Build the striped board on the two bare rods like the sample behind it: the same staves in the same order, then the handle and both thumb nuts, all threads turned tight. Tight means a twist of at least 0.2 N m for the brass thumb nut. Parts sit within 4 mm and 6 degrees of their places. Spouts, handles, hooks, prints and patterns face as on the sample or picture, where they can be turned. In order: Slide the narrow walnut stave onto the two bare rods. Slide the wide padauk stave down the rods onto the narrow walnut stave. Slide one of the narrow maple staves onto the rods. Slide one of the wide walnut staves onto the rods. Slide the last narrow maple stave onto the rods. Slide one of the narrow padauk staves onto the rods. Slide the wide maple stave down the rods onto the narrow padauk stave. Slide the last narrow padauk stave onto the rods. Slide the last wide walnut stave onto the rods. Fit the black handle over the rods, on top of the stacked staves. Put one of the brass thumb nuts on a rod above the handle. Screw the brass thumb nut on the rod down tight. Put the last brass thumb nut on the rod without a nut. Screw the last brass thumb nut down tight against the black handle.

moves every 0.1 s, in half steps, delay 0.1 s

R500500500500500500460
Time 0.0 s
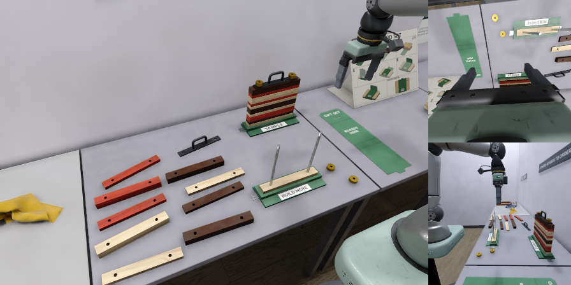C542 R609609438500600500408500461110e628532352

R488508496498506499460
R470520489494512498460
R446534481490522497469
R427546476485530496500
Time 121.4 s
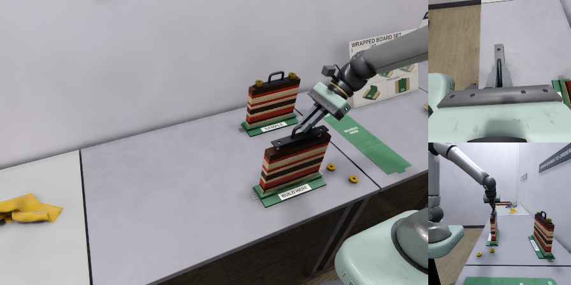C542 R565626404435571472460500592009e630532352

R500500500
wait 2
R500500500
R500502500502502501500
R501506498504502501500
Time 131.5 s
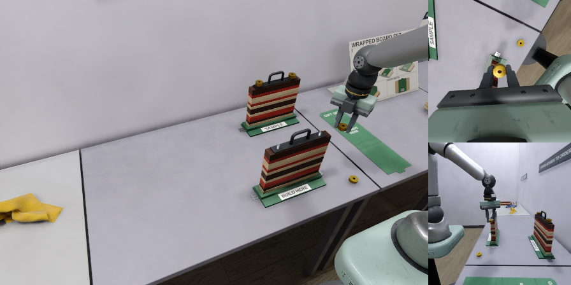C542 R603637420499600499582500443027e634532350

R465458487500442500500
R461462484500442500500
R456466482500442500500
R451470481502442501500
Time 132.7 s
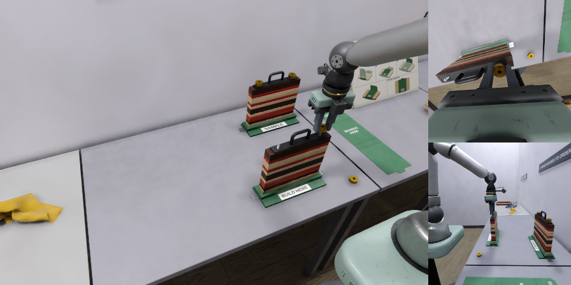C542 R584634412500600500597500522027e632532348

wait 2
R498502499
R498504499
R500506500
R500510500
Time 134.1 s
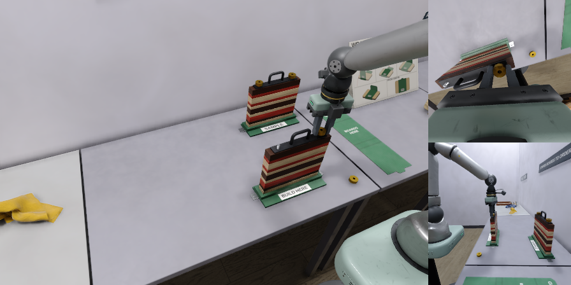C542 R584637412500600500599500510027e631532350

R500500500500598500500
R500500500500608500500
R500500500500610500500
R500500500500610500500
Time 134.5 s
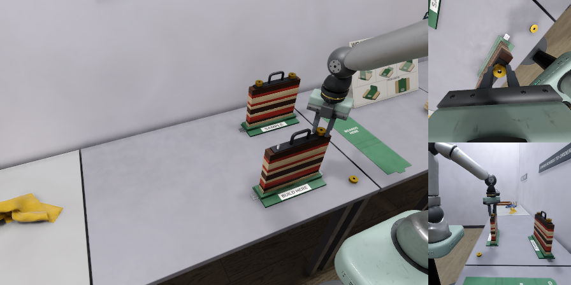C542 R584637412500600500581500441027e631532350

R500500500500610500500
R500500500500608500500
R500500500500608500500
R500500500500610500500
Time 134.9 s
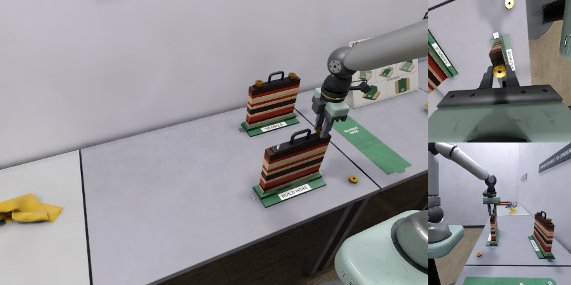C542 R584637412500600500500500400027e630532350

R500500500500610500500
R500500500500610500500
R498500499500610500500
R498500499500610500500
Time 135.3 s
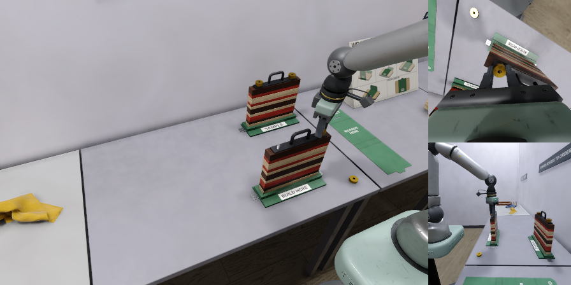C542 R584637412500600500433500426027e630532350

R498500499500610500500
R498500499500608500500
R498500499500608500500
R498500499500610500500
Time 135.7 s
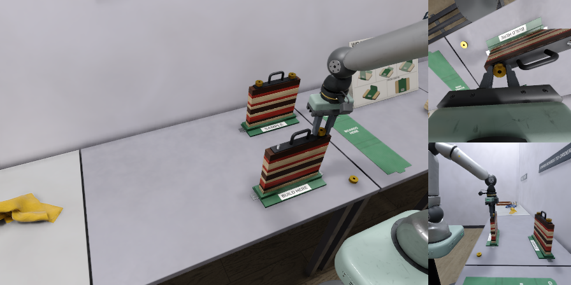C542 R584637412500600500400500510027e630532350

R498500499500610500500
R498500499500610500500
R498500499500610500500
R498500499500610500500
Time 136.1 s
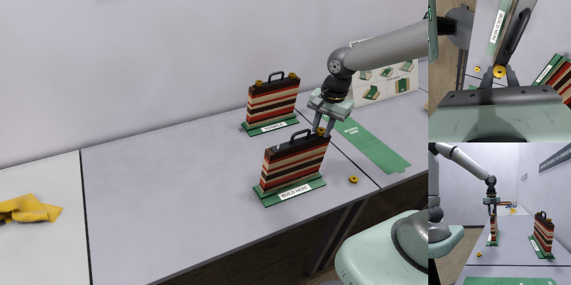C542 R584637412500600500441500581027e630532350

R498500499500608500500
R498500499500608500500
R498500499500610500500
R498500499500610500500
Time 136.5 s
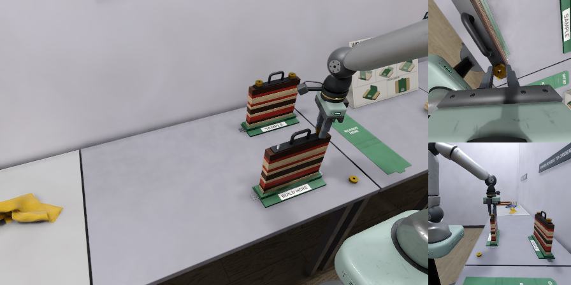C542 R584637412500600500509500600027e630532349

R497500500500602500500
R497500500500564500500
hold
hold
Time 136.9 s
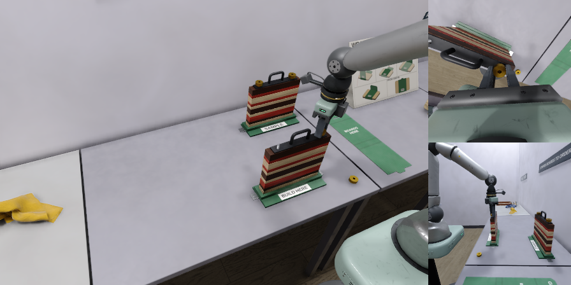C542 R584637412500600500564500577027e629532349

hold
R498500499500478500511
R498500499500452500500
R500500500500424500500
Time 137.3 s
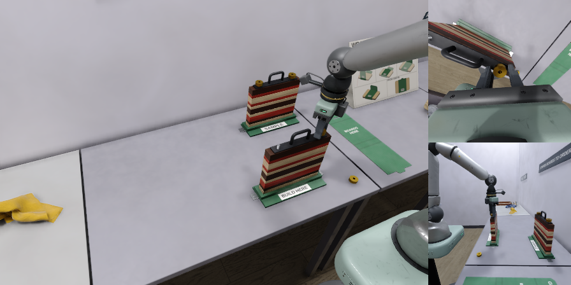C542 R584637412500600500555500584038e629532349

R502500501500400500500
R500500500500392500500
R500500500500390500500
R500500500500390500500
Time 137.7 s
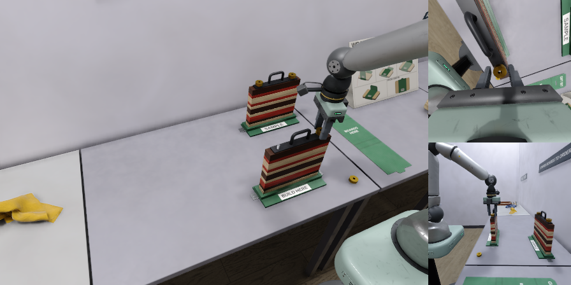C542 R584637412500600500474500596038e630532349

R500500500500390500500
R500500500500390500500
R500500500500390500500
R500500500500392500500
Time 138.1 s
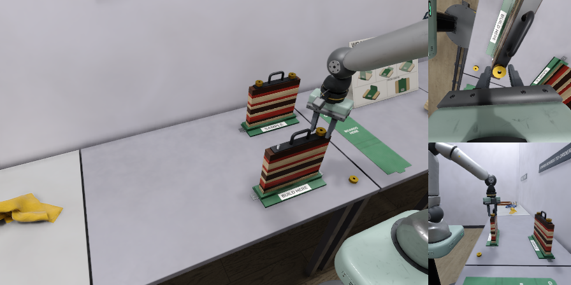C542 R584637412500600500411500545038e630532349

R500500500500392500500
R500500500500390500500
R500500500500390500500
R500500500500390500500
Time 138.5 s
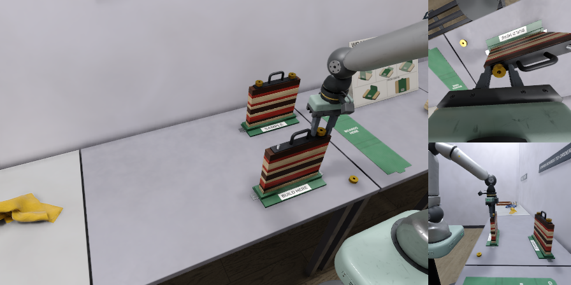C542 R584637412500600500407500464038e630532349

R500500500500390500500
R500500500500390500500
R500500500501392498500
R502500501501392498500
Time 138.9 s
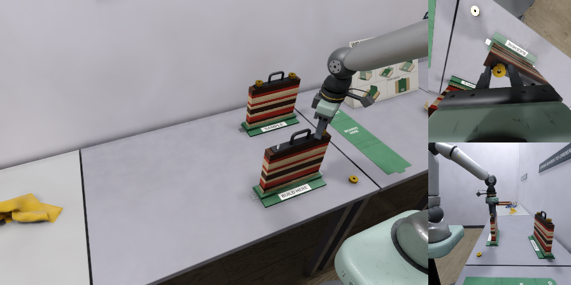C542 R584637412500600500464500407038e630532350

R500500500500390500500
R500500500500390500500
R500500500500390500500
R500500500500390500500
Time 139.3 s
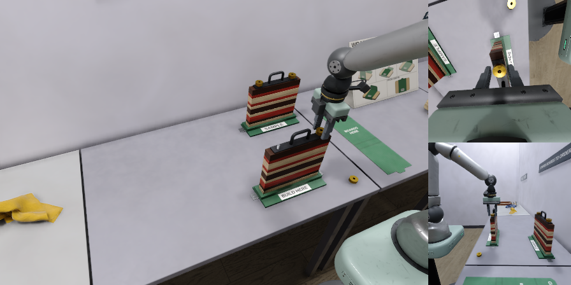C542 R584637412500600500536500407038e630532350

R500500500500390500500
R500500500500390500500
R500500500500392500500
R500500500500392500500
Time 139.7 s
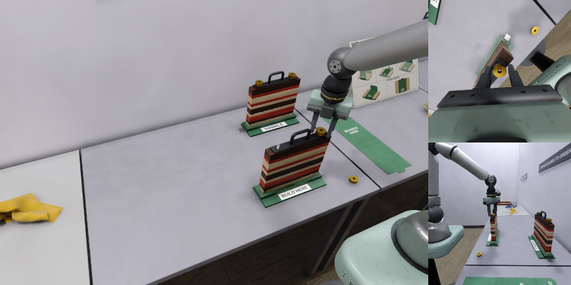C542 R584637412500600500593500464038e630532350

R500500500500398500500
R500500500500436500500
R500500500500478500500
hold
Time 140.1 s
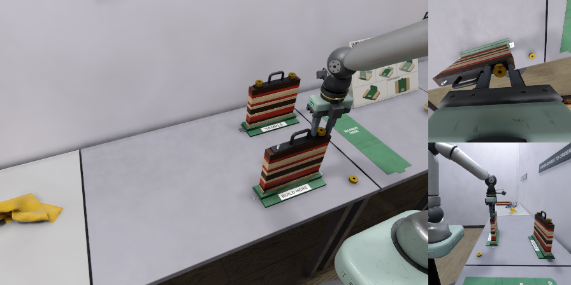C542 R584637412500600500597500522038e631532350

hold
R500500500500522500462
R500500500500548500500
R500500500500576500500
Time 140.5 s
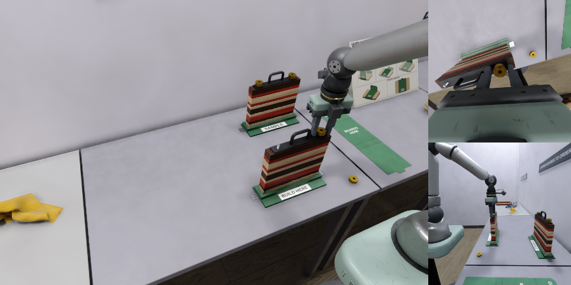C542 R584637412500600500600500505027e631532350

R500500500500598500500
R500500500500608500500
R500500500500610500500
R500500500500610500500
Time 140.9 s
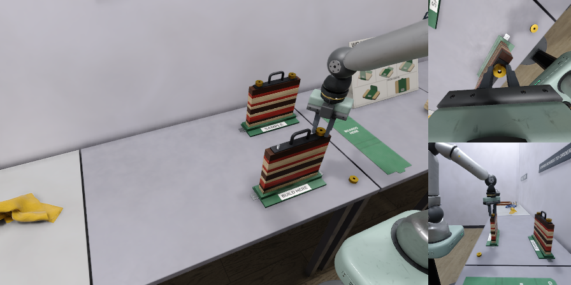C542 R584637412500600500581500441027e630532350

R500500500500610500500
R500500500500610500500
R500500500500610500500
R500500500500610500500
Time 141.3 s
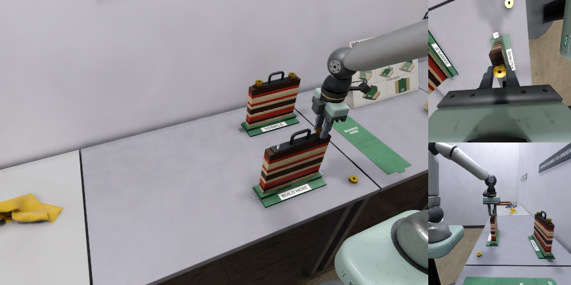C542 R584637412500600500500500400027e630532350

R500500500500610500500
R500500500500608500500
R500500500500608500500
R500500500500610500500
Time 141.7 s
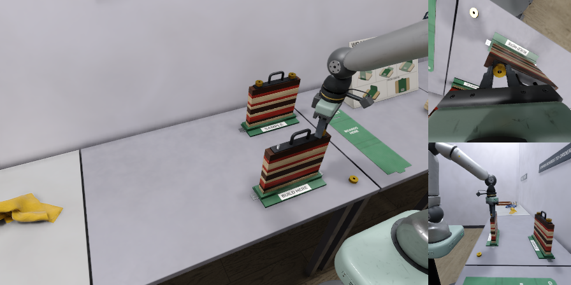C542 R584637412500600500426500433027e630532350

R500500500500610500500
R500500500500610500500
R500500500500610500500
R500500500500610500500
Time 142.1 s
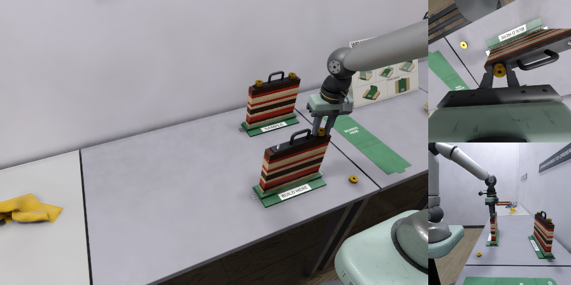C542 R584637412500600500401500510027e630532349

R500500500500610500500
R500500500500610500500
R500500500500610500500
R500500500500608500500
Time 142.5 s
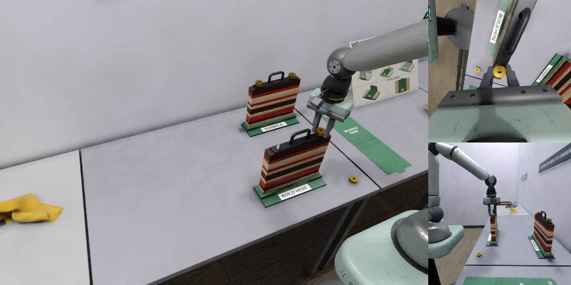C542 R584637412500600500441500581027e629532349

R500500500500608500500
R500500500500610500500
R500500500500610500500
R500500500500610500500
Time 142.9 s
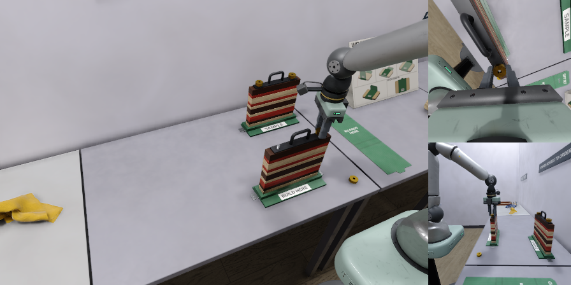C542 R584637412500600500520500598027e629532349

R500500500500602500500
R500500500500564500500
hold
hold
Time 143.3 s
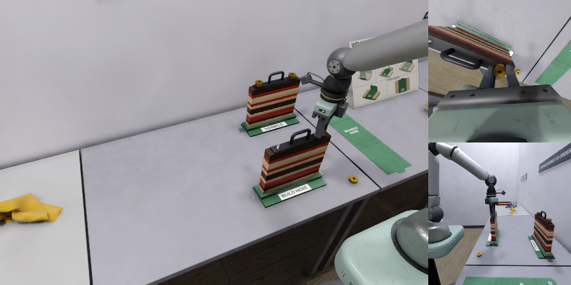C542 R584637412500600500564500577027e629532349

hold
R500500500500478500511
R500500500500452500500
R500500500500424500500
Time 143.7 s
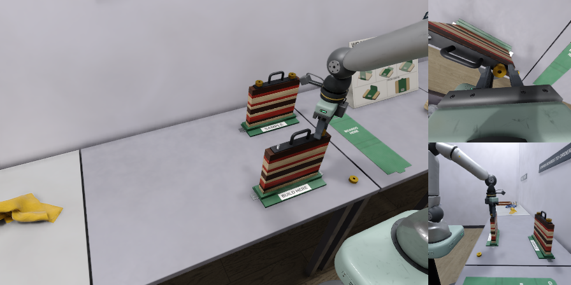C542 R584637412500600500550500587038e629532349

R500500500500402500500
R500500500500392500500
R500500500500390500500
R500500500500390500500
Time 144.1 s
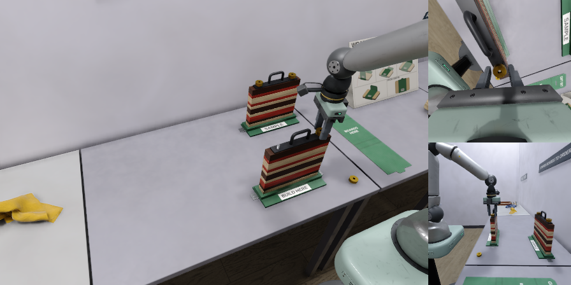C542 R584637412500600500484500599038e629532349

R500500500500390500500
R500500500500390500500
R500500500500392500500
R500500500500392500500
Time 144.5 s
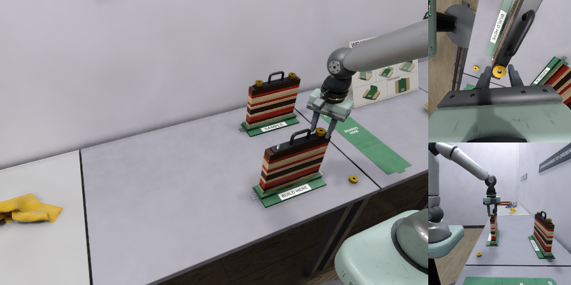C542 R584637412500600500416500554038e629532349

R500500500500390500500
R500500500500390500500
R500500500500390500500
R500500500500390500500
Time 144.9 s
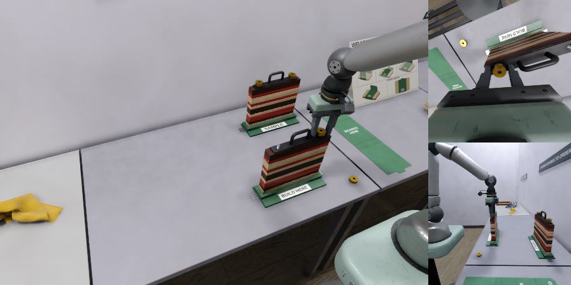C542 R584637412500600500407500464038e630532349

R500500500500390500500
R500500500500390500500
R500500500501392498500
R500500500501392498500
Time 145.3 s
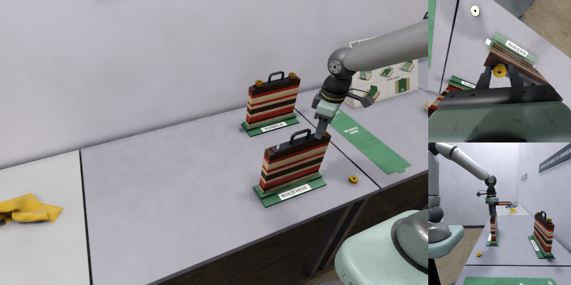C542 R584637412500600500464500407038e630532350

R500500500500390500500
R500500500500390500500
R500500500500390500500
R500500500500390500500
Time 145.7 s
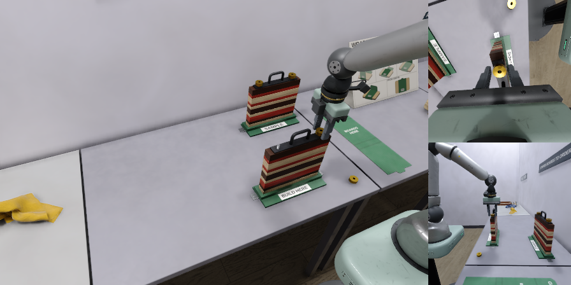C542 R584637412500600500536500407038e630532350

R500500500500392500500
R500500500500392500500
R500500500500390500500
R500500500500390500500
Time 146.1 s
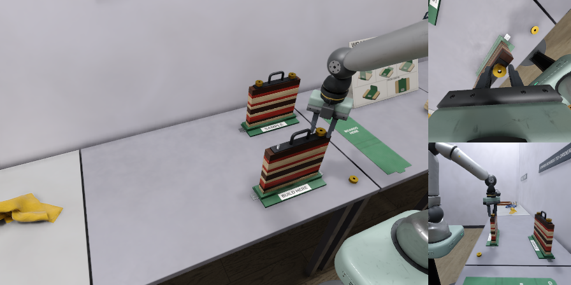C542 R584637412500600500596500473038e630532350

R500500500500398500500
R500500500500436500500
hold
hold
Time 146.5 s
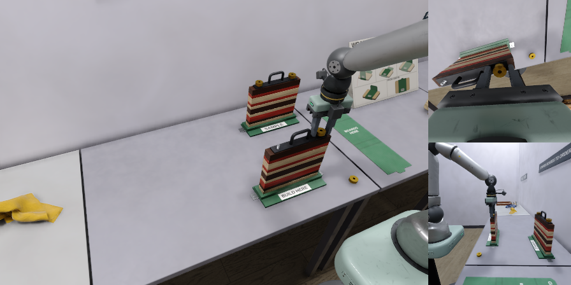C542 R584637412500600500597500522038e630532350

hold
R500500500500522500462
R500500500500548500500
R500500500500576500500
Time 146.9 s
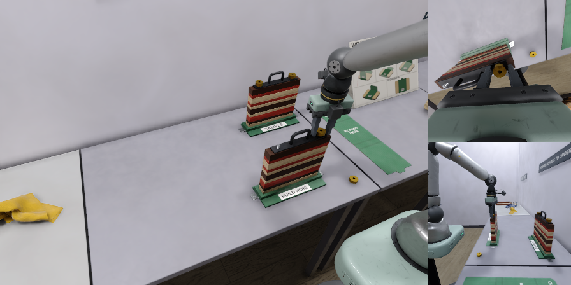C542 R584637412500600500600500505027e630532350

R500500500500598500500
R500500500500608500500
R500500500500610500500
R500500500500610500500
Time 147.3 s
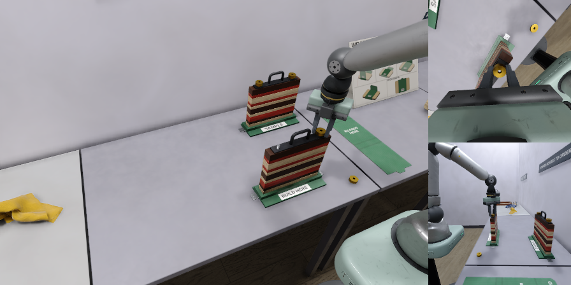C542 R584637412500600500574500432027e630532350

R500500500500608500500
R500500500500608500500
R500500500500610500500
R500500500500610500500
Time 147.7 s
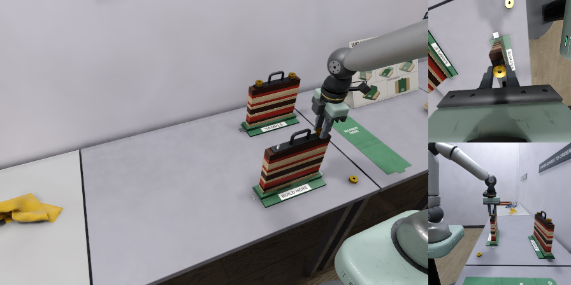C542 R584638412500600500511500401027e630532350

R500500500500610500500
R500500500500610500500
R500500500500610500500
R500500500500610500500
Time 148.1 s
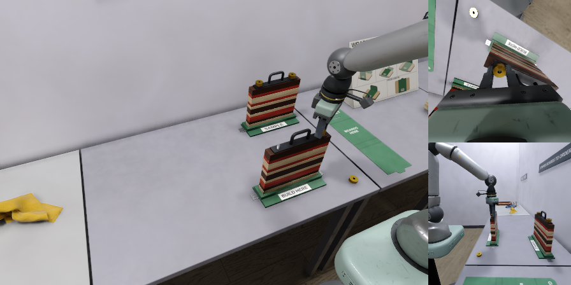C542 R584638412500600500433500426027e630532350

R500500500500610500500
R500500500500608500500
R500500500500608500500
R500500500500610500500
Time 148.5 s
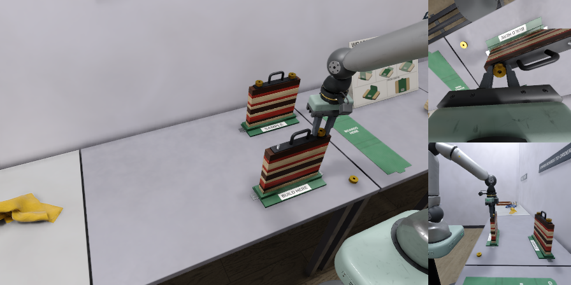C542 R584638412500600500400500510027e629532349

R500500500500610500500
R500500500500610500500
R500500500500610500500
R500500500500610500500
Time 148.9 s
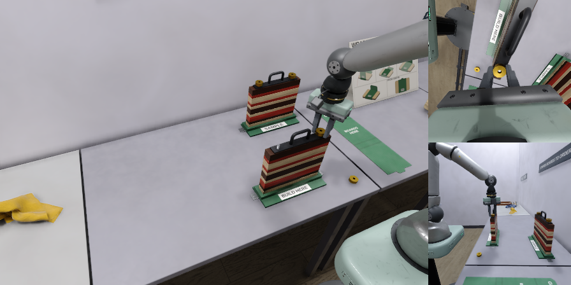C542 R584638412500600500433500574027e629532349

R500500500500610500500
R500500500500610500500
R500500500500610500500
R500500500500610500500
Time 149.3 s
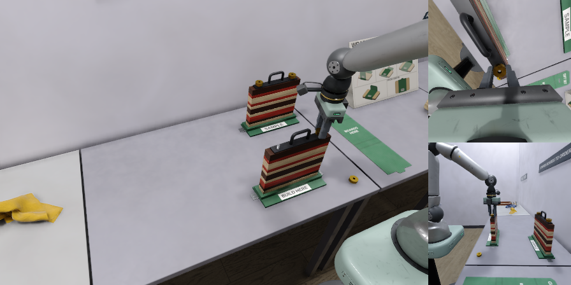C542 R584638412500600500520500598027e629532349

R500500500500602500500
R500500500500562500500
R500500500500522500500
hold
